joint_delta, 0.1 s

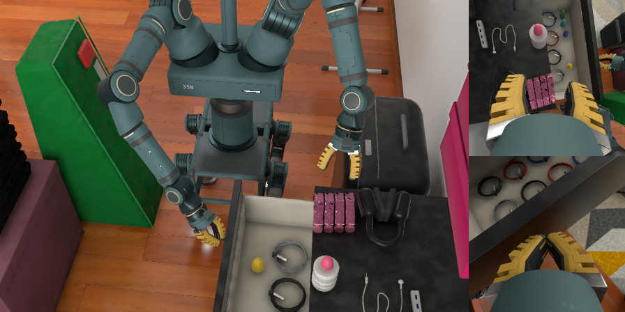R joints 16 85 24 79 82 1 17, 638 40 146, 36 61 -71, 86 -50 0, 0. L joints -5 28 -36 105 41 27 102, 583 367 455, 46 -13 -88, -29 -96 -1, 58. Torso joints 95. Camera 1527 245 1571, -65 -11 -75, -13 99 -3

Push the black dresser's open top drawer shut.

R520559602476436413499500 L501500500499500501499499
